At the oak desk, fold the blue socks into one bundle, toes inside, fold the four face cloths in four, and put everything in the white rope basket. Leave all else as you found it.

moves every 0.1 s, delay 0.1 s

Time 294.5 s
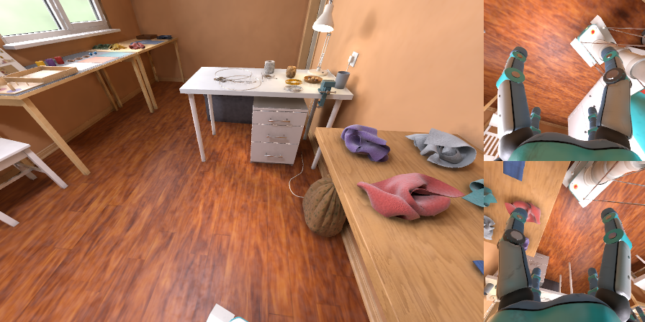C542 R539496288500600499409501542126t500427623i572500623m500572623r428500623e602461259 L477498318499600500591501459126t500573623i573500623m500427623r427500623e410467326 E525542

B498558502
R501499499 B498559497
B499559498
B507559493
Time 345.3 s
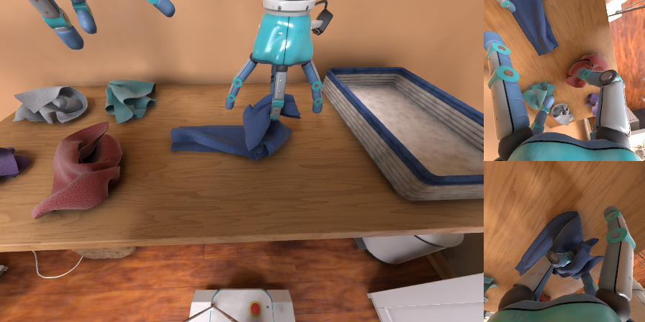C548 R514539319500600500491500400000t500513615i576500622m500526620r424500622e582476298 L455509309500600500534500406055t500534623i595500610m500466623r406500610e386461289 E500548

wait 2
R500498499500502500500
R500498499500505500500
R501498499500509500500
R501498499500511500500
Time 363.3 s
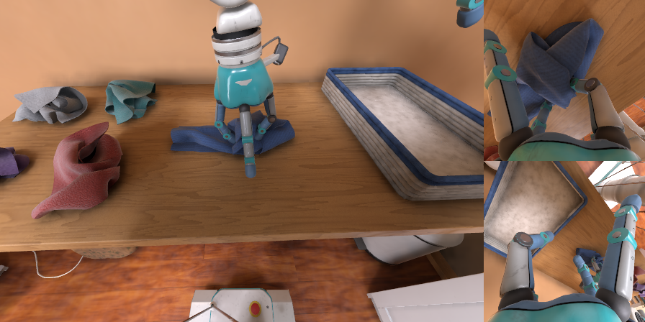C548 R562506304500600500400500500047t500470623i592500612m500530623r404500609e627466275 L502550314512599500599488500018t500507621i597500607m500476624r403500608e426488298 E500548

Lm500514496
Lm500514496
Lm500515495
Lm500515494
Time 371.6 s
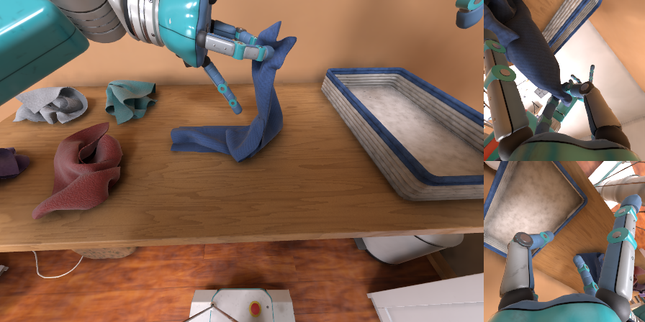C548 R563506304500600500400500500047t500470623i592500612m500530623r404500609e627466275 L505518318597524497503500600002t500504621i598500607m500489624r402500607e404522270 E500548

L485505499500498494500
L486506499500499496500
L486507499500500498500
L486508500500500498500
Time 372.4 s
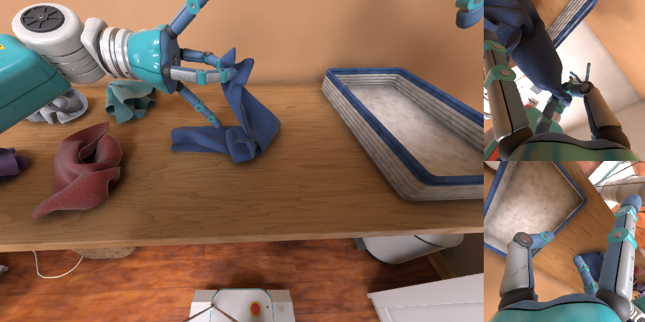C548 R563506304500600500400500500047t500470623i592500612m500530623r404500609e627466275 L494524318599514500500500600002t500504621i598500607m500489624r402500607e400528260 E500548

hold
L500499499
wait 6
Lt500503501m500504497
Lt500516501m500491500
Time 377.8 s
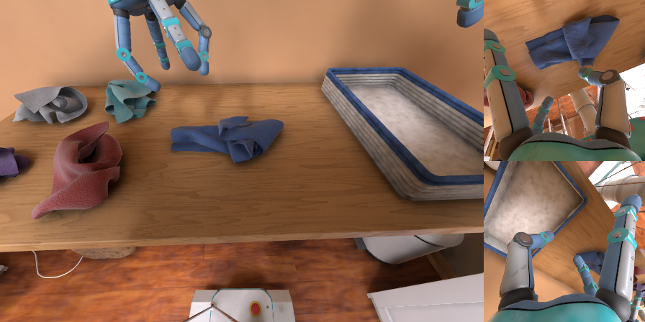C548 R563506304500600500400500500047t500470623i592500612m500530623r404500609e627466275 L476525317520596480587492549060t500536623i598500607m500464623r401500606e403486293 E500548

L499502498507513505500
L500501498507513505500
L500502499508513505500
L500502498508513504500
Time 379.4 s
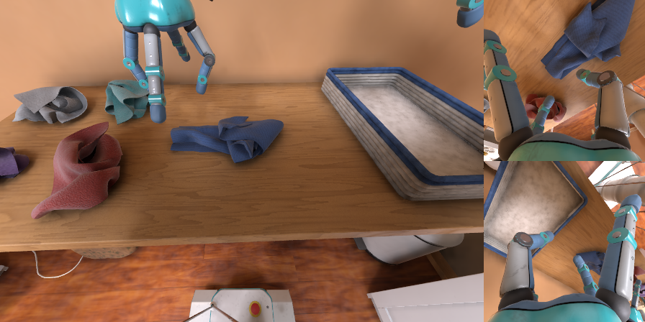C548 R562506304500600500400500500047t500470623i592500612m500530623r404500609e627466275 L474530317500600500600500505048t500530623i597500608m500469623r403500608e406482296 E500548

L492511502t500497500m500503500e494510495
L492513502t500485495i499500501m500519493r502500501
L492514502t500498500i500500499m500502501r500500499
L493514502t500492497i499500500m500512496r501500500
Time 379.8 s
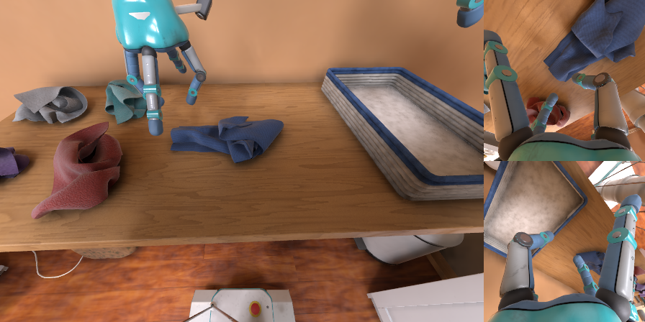C548 R562506304500600500400500500047t500470623i592500612m500530623r404500609e627466275 L470536319500600500600500505023t500519620i595500609m500483620r405500610e403486293 E500548

L494515501t500506503i501500499m500492504r498500499
L495515501m500494502r499500500
L496514501i502500498
L497515501i503500497
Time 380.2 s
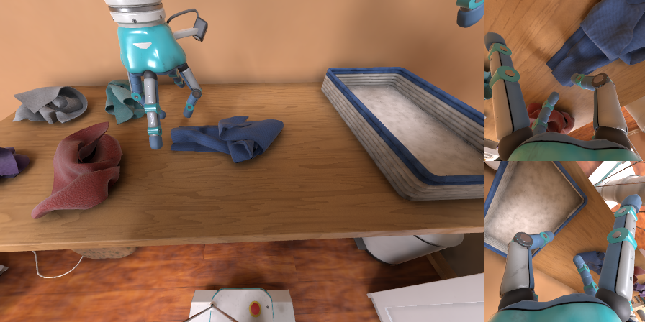C548 R563506304500600500400500500047t500470623i592500612m500530623r404500609e627466275 L468542319500600500600500505033t500524623i594500611m500478623r403500608e402489292 E500548

L498515501i503500497
L498515501i503500497
L499514500
L500512499
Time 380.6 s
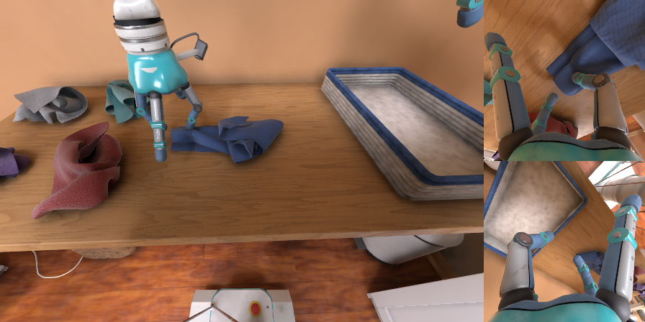C548 R563506304500600500400500500047t500470623i592500612m500530623r404500609e627466275 L467550320500600500600500505036t500525623i593500611m500475623r404500609e401492291 E500548

L500509499
L500506499
L500503499
hold
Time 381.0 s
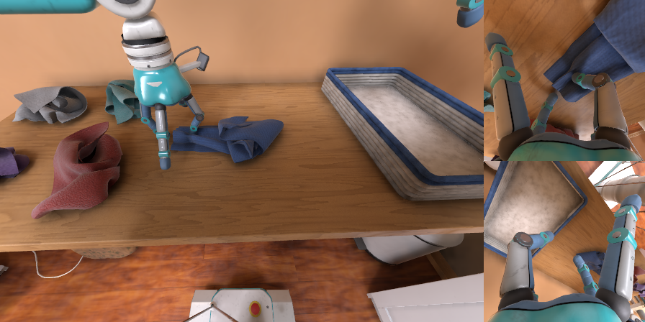C548 R563506304500600500400500500047t500470623i592500612m500530623r404500609e627466275 L467553320500600500600500505036t500524623i593500611m500475623r404500609e402494290 E500548

hold
hold
Lt500501500
hold
L499501500
hold
Lt500502501
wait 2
L500501499t500497500m500504500
Lt500496500
Lm500504500
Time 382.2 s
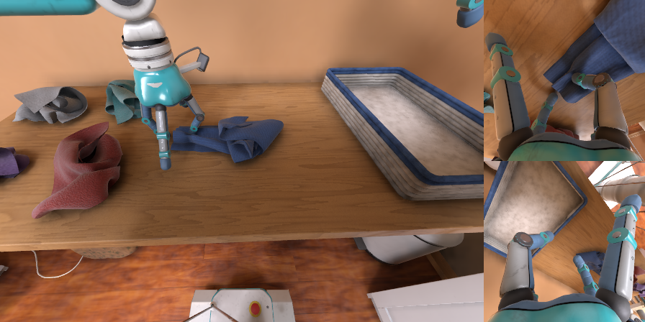C547 R563506304500600500400500500047t500470623i592500612m500530623r404500609e627466275 L467554320500600500600500505035t500524623i593500611m500476623r404500609e402494290 E500548

Lt500497500m500505500
L498501499t500497501
Lt500497501m500505500
Lt500497501m500505500
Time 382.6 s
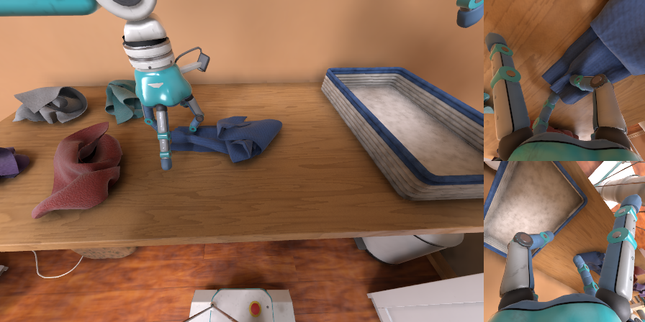C547 R563506304500600500400500500047t500470623i592500612m500530623r404500609e627466275 L467554320501600500600499505025t500519623i593500611m500481623r404500609e402494290 E500548

Lt500496500m500505500
Lt500495500m500505500
Lt500495500m500505500
Lt500496500m500505500
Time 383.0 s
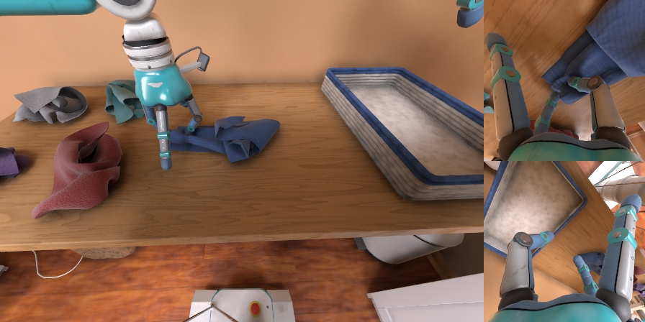C547 R562506304500600500400500500047t500470623i592500612m500530623r404500609e627466275 L467554320501600500600499505017t500516623i593500611m500486623r404500609e402494290 E500548

Lm500506499
Lt500501500m500506499
Lm500507499
hold
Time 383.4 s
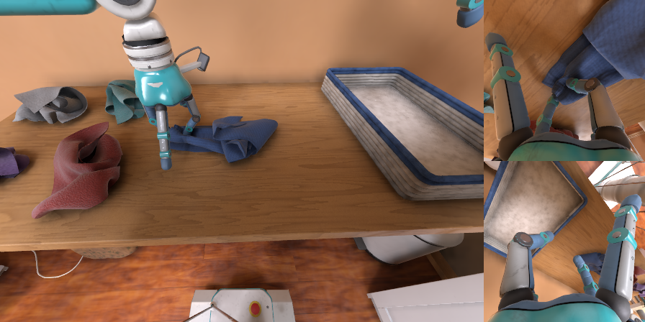C547 R563506304500600500400500500047t500470623i592500612m500530623r404500609e627466275 L467554320500600500600499505009t500513623i593500611m500490623r404500609e402494290 E500548

Lm500505500
Lm500506502
Lm500506502
Lm500507500
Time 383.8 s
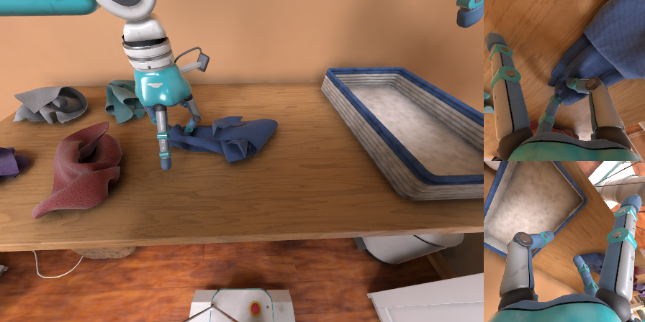C547 R563506304500600500400500500047t500470623i592500612m500530623r404500609e627466275 L467554320500600500600500505005t500513622i593500611m500495624r404500609e402494290 E500548

Lt500486493i502500498m500521483r501500501
Lt500474482i499500500m500536462r503500503
Lt500466472i497500503m500541443r506500505
Li496500503m500542445r507500505
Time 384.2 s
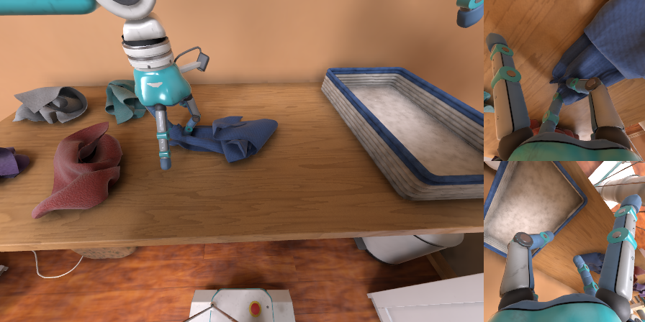C547 R563506304500600500400500500047t500470623i592500612m500530623r404500609e627466275 L467554320500600500600500505000t500512622i592500612m500499625r405500610e402494290 E500548

Lt500469474i496500503r506500504
Lm500543446r505500504
Li496500503r506500504
Li497500502
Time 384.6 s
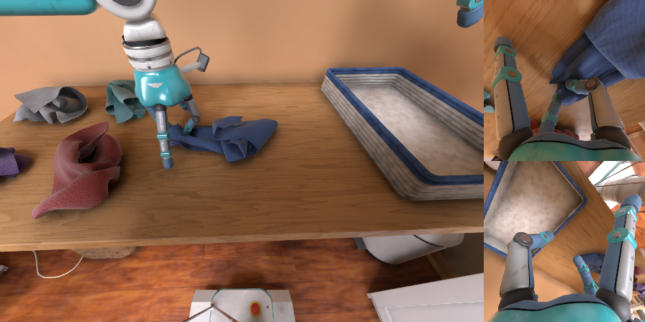C547 R563506304500600500400500500047t500470623i592500612m500530623r404500609e627466275 L467554320500600500600500505000t500511621i587500616m500499624r412500615e402494290 E500548

hold
Lr504500502
Lr504500502
Lr504500502
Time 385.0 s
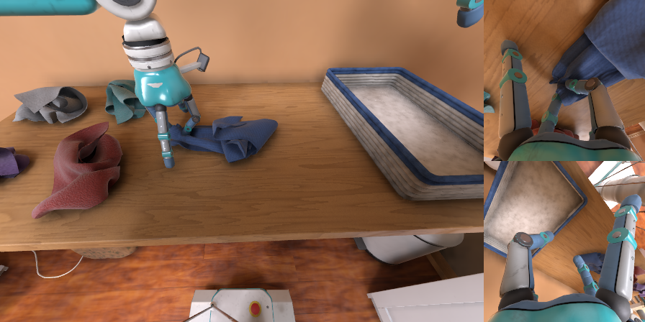C547 R563506304500600500400500500047t500470623i592500612m500530623r404500609e627466275 L467554320500600500600500505000t500511621i583500619m500499624r419500619e402494290 E500548

Lr504500502
Lr504500502
hold
Lr503500501
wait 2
L500497499
L501492499
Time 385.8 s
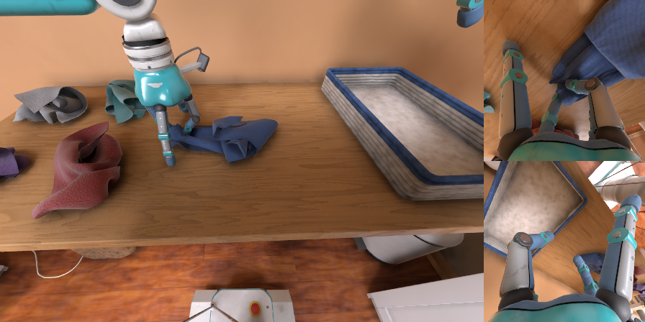C547 R563506304500600500400500500047t500470623i592500612m500530623r404500609e627466275 L467554320500600500600500505000t500511621i582500619m500499624r425500622e402494290 E500548

L502486499
L504481498
L505478498500500498500
L507476499500500495500
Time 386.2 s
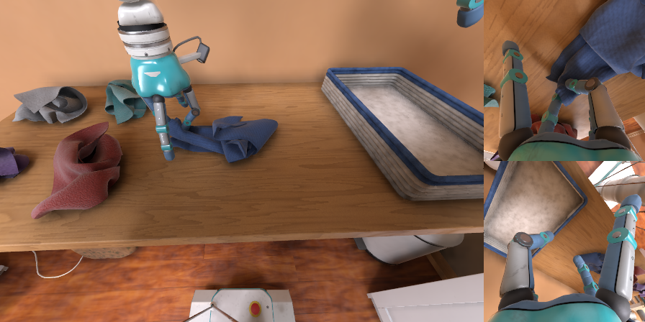C548 R563506304500600500400500500047t500470623i592500612m500530623r404500609e627466275 L468549320500600500600500505000t500511621i582500619m500499624r425500622e402492291 E500548

L508476498500500494500
L509476498500500494500
L511476498500500495500
L512477498501500495500
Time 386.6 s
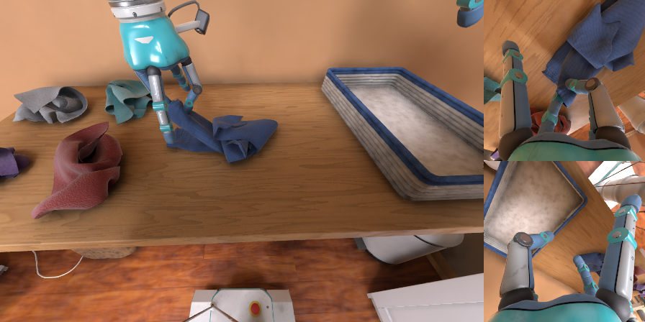C548 R563506304500600500400500500047t500470623i592500612m500530623r404500609e627466275 L472539319508600500600492505000t500511621i583500619m500499624r425500622e401489292 E500548

L512480498501500495500
L510483498500500495500
L509486498
L507490499500500498500
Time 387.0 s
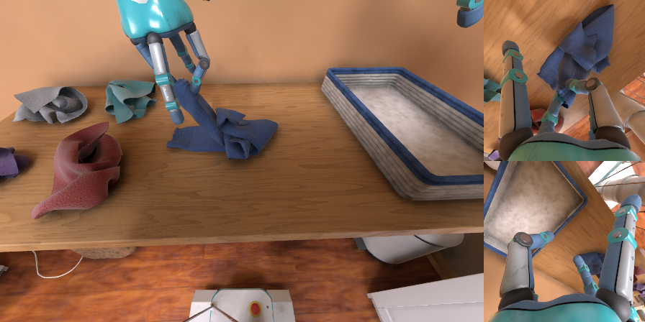C548 R563506304500600500400500500047t500470623i592500612m500530623r404500609e627466275 L477531319515599501599485505000t500512621i583500619m500499624r425500622e402486293 E500548

L504494499
L501497499500500499500
hold
hold
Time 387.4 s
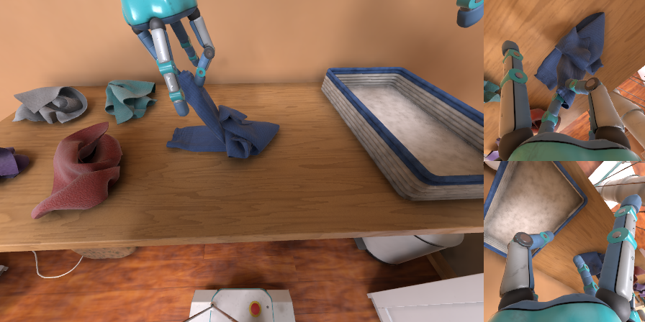C548 R562506304500600500400500500047t500470623i592500612m500530623r404500609e627466275 L479528319517598501598483505000t500512621i583500619m500499624r425500622e403485294 E500548

hold
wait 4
R503498499 L503495499500500499500
R505498499 L506490499500500498500
R508497498 L510485498501500497500
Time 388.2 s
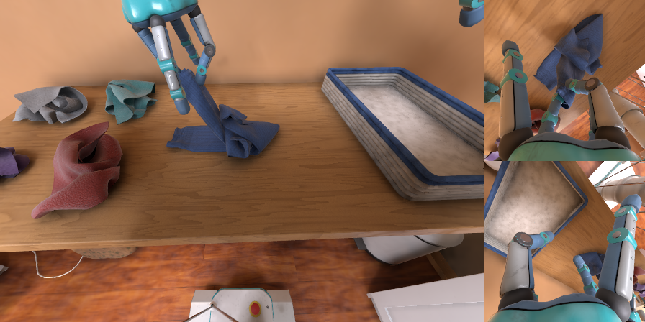C548 R563505304500600500400500500047t500470623i592500612m500530623r404500609e627465274 L480527319518598501598482505000t500512621i583500619m500499624r425500622e403485294 E500548

R510497498 L512483498501500497500
R512497498 L515480498500500496500
R514497498 L517478498500500495500
R515496498 L518477496500500495500
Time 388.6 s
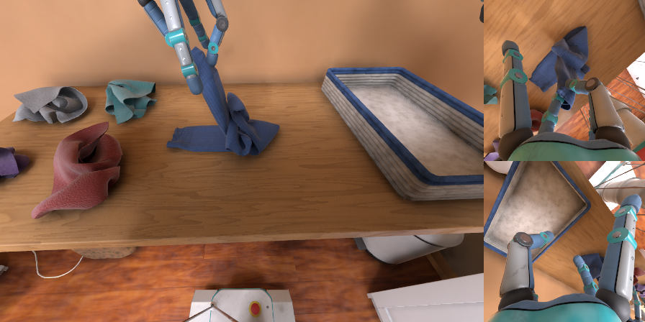C548 R568505304500600500400500500047t500470623i592500612m500530623r404500609e630464271 L486520319524597501597476505000t500512621i583500619m500499624r425500622e406483295 E500548

R515496498 L518477496500500495500
R515496498 L518479496500500495500
R515496498 L519479496501500495500
R515496498 L519480495501500495500
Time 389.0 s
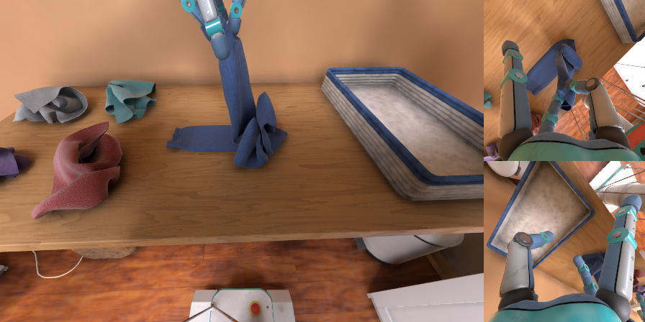C548 R575504303500600500400500500047t500470623i592500612m500530623r404500609e634463266 L494510317531595501595469505000t500512621i583500619m500499624r425500622e410480297 E500548

R516496498 L519481494500500494500
R516496497 L520482492500500493500e513502502
R516496497 L522483490501500493500
R517496498 L523485488501500494500
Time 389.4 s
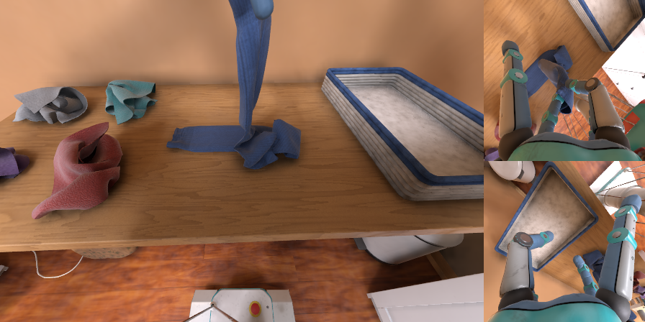C548 R581502302500600500400500500047t500470623i592500612m500530623r404500609e638460260 L503503315540592502592460505000t500512621i583500619m500499624r425500622e415479299 E500548

R518496498 L522485488500500494500
R517496498 L521484488500500494500
R515496498 L520483487500500493500
R514496498 L518482488500500493500
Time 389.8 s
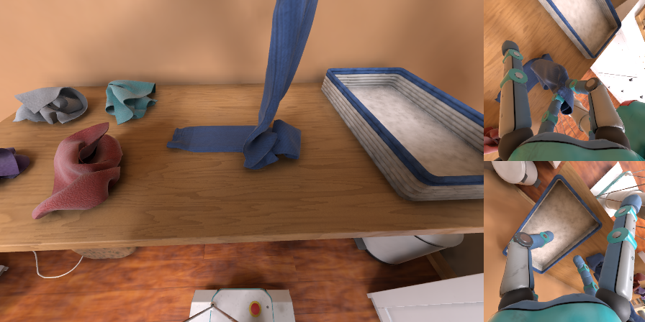C548 R590501302500600500400500500047t500470623i592500612m500530623r404500609e641457252 L514496309549587502587451505000t500512622i583500619m500499624r425500622e422478300 E500548

R513496498 L516481489501500493500
R512497498 L515479489501500493500
R511497497 L514478489500500492500
R510496497 L513476489500500492500
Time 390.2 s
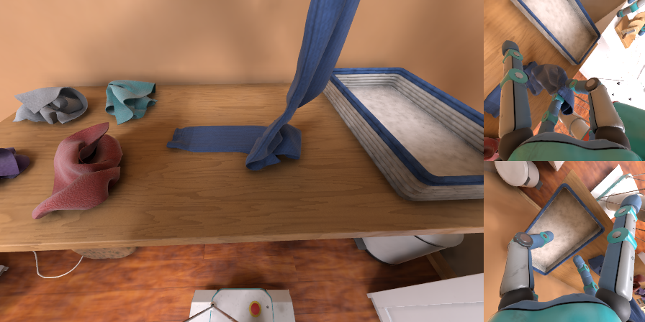C548 R594500301500600500400500500047t500470623i592500612m500530623r404500609e642455248 L520488305557582503582443504000t500512622i583500619m500499624r425500622e425477300 E500548

R510496497 L512474490501500492500
R509497498 L510473491501500492500
R508498498 L508473493500500492500
R507498498 L505473495500500492500
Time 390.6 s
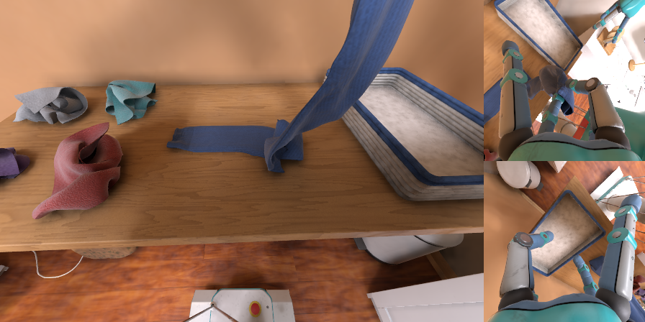C547 R599500300500600500400500500047t500470623i592500612m500530623r404500609e643453244 L526476301567574504574432504000t500512622i583500619m500499624r425500622e428474301 E500548

R506498499 L502473497500500492500
R505499499 L499473498501500493500
R504499499 L499472499501500494500
R503499499 L500471499500500494500
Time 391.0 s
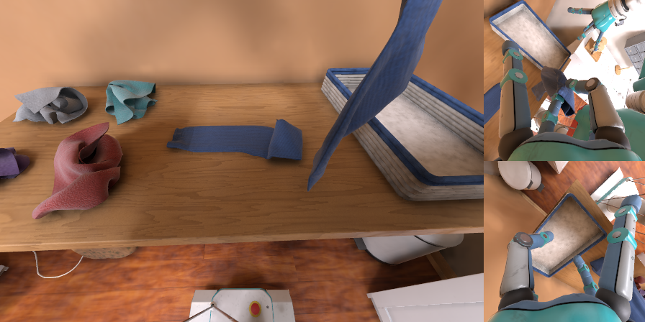C548 R601500300500600500400500500047t500470623i592500612m500530623r404500609e644452242 L526464301575566504566425503000t500512622i583500619m500499624r425500622e428471301 E500548

R503499499 L500472499500500493500
L499474499501500494500e503497500
R502498499 L499477499500500495500e504496500
L500482499500500496500
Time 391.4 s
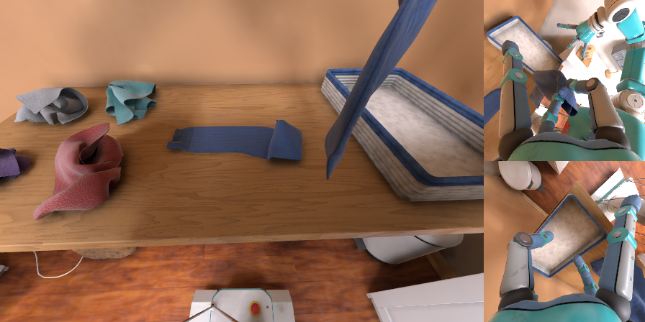C549 R604501300500600500400500498047t500470623i592500612m500530623r404500609e647453242 L528456299580560506560420504000t500512622i583500619m500499624r425500622e431471298 E500548

L500487500500500497500
L500492500
hold
hold
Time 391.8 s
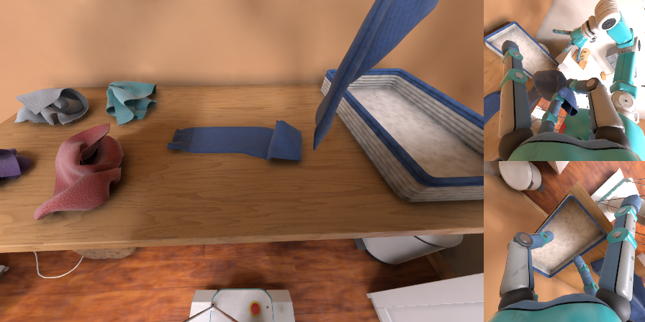C549 R605502300500600500400500498047t500470623i592500612m500530623r404500609e647453242 L529452299582557506557418505000t500512622i583500619m500499624r425500622e432469298 E500548

L500499498
hold
hold
hold
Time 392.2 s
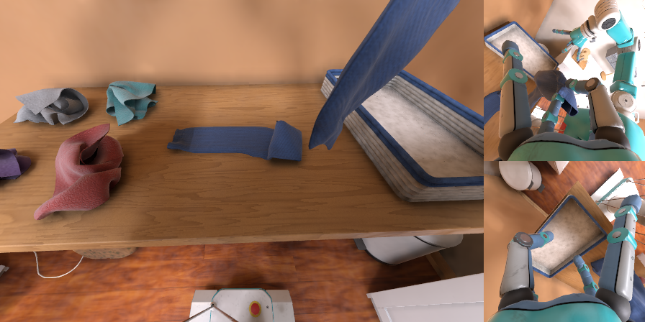C549 R605502300500600500400500498047t500470623i592500612m500530623r404500609e647453242 L529452299582557506557418504000t500512622i583500619m500499624r425500622e432469298 E500548

hold
hold
hold
hold
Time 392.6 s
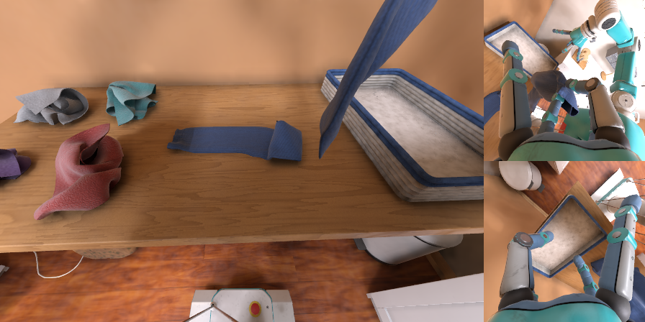C549 R605502300500600500400500498047t500470623i592500612m500530623r404500609e647453242 L529452299582557506557418504000t500512622i583500619m500499624r425500622e432469298 E500548

hold
hold
hold
hold
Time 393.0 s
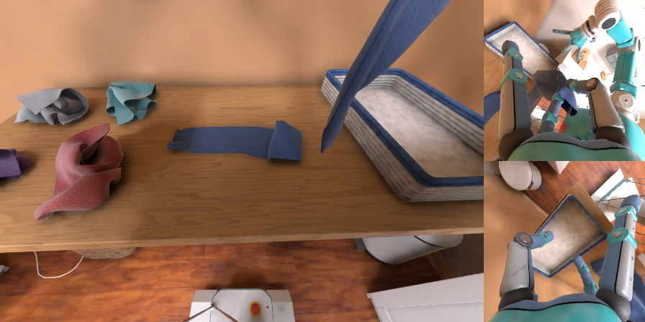C549 R605502300500600500400500498047t500470623i592500612m500530623r404500609e647453242 L529452299582557506557418504000t500512622i583500619m500499624r425500622e432469298 E500548

L499503500500501501500
L499509501500501502500
L499515502500501503500
L498518502500502504500
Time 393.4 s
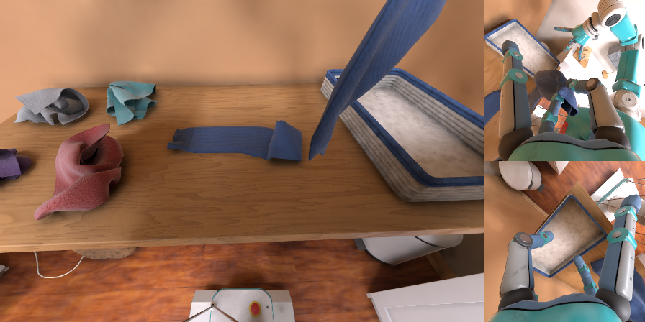C549 R605502300500600500400500498047t500470623i592500612m500530623r404500609e647453242 L528455300581559505559419504000t500512622i583500619m500499624r425500622e431470298 E500548

L496522503500502505500
L495525503500502506500
L495525504500502506500
L495524504500502506500
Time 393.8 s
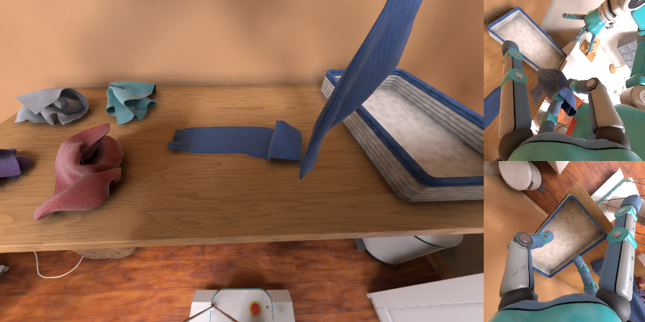C549 R605502300500600500400500498047t500470623i592500612m500530623r404500609e647453242 L526466301576565502565424502000t500512622i583500619m500499624r425500622e429474298 E500548

L493524505500501507500
L491524505500500507500
L490523505501500506500
L490523506501500506500
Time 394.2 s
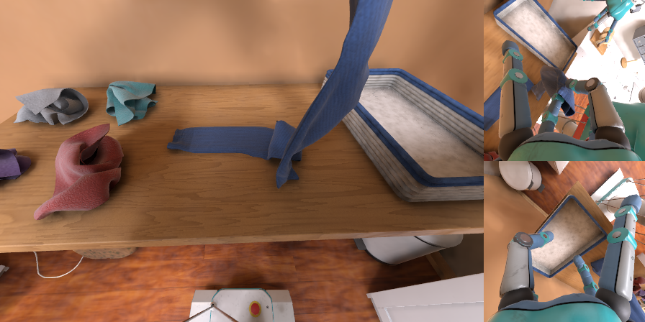C549 R605502300500600500400500498047t500470623i592500612m500530623r404500609e647453242 L523477304569572501572431502000t500512622i583500619m500499624r425500622e427477297 E500548

L488523506500500507500
L487523506500500507500
L487522507500500507500
L486522507500500507500e494509498
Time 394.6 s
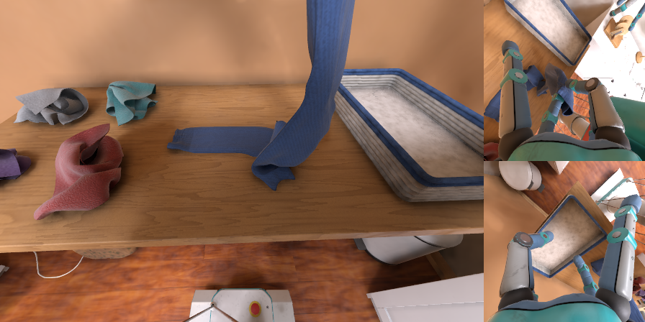C549 R605502300500600500400500498047t500470623i592500612m500530623r404500609e647453242 L517488307561579501579439501000t500512621i583500619m500499624r425500622e423480296 E500548

L485522506500500506500
L485522506500500506500
L486521506500500507500
L486522505500500507500
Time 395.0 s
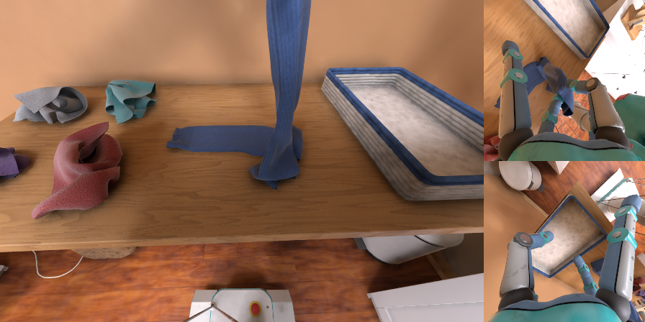C548 R603499300500600500400500500047t500470623i592500612m500530623r404500609e644451241 L508497312552585500585448500000t500512621i583500619m500499624r425500622e417482298 E500548

L485522505500499507500
L485521504500499506500
L485521504500500506500
L485522504500500507500
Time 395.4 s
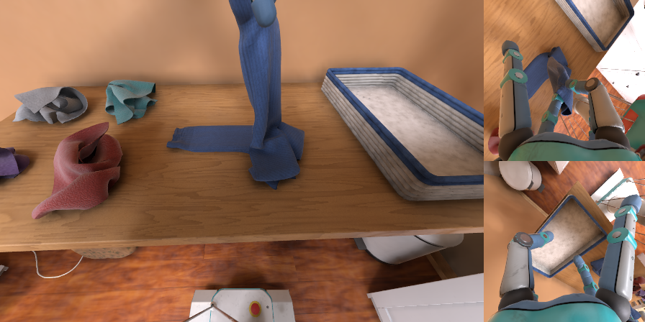C548 R603499300500600500400500500047t500470623i592500612m500530623r404500609e644451241 L501507314544590500590456501000t500511621i583500619m500499624r425500622e413484297 E500548

L485522504500499507500
L484521504500499507500
L483521504501499507500
L484520504501499507500
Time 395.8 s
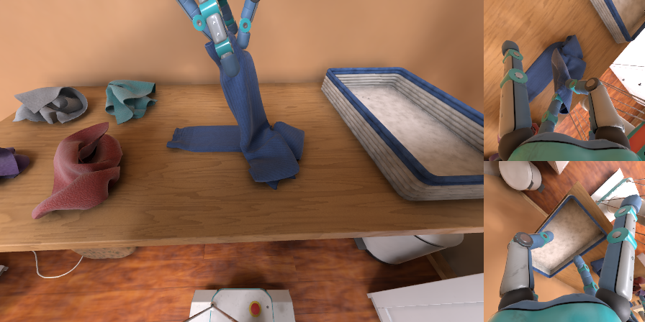C548 R603499300500600500400500500047t500470623i592500612m500530623r404500609e644451241 L495516316535594500594465502000t500511621i583500619m500499624r425500622e410486296 E500548

L484520503500500507500
L483520504500500507500
L483521503500499507500
L483521502500499507500
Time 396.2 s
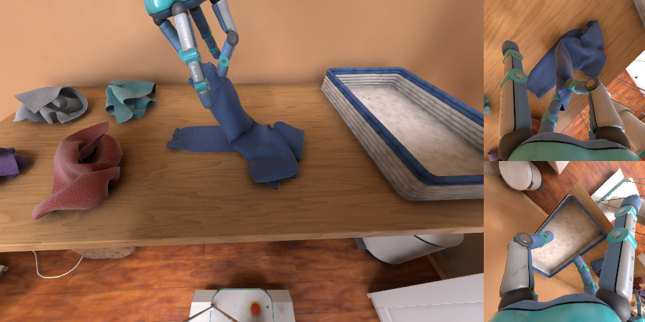C548 R603499300500600500400500500047t500470623i592500612m500530623r404500609e644451241 L487526318525597501597475502000t500511621i583500619m500499624r425500622e407487295 E500548

L483520502500499507500
L483520502500499507500
L482520501500499507500
L482520501500499506500
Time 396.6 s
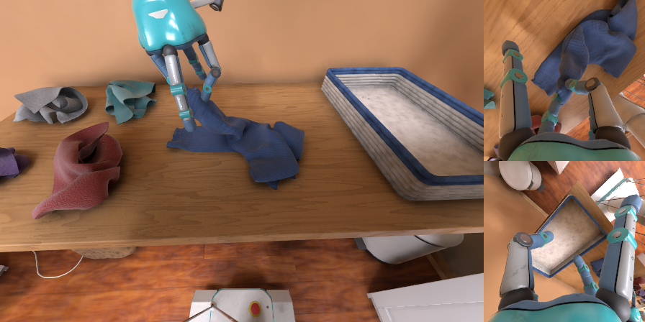C548 R603499300500600500400500500047t500470623i592500612m500530623r404500609e644451241 L478537319513599501599487504000t500511621i583500619m500499624r425500622e404490293 E500548

L482520501500499506500
L482519501500500506500
L484517500500500506500
L486515500500499505500
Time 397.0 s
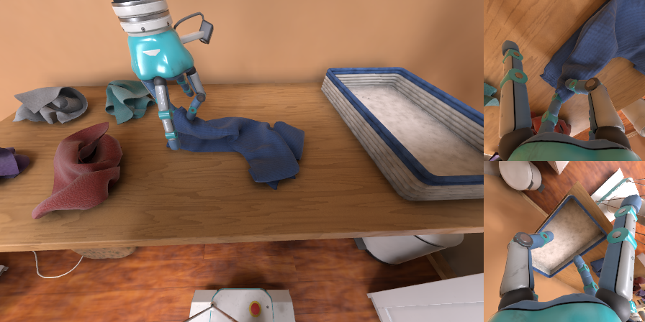C548 R603499300500600500400500500047t500470623i592500612m500530623r404500609e644451241 L471544320505600501600495504000t500511621i583500619m500499624r425500622e402491291 E500548

L489511500499499504500
L491508500
L495503499500500501500
L499500499
